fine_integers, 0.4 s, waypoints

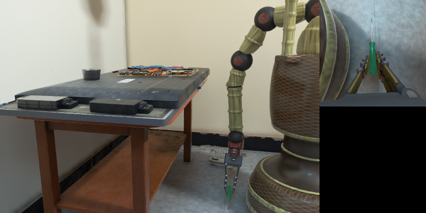R 184 309 58, -38 29 -88, 46 88 9, 21. Camera -1047 951 806, 95 -21 -22, -22 -98 -1
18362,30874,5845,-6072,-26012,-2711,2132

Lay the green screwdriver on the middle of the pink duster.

19860,32818,22152,-8065,-25418,-3844,1086
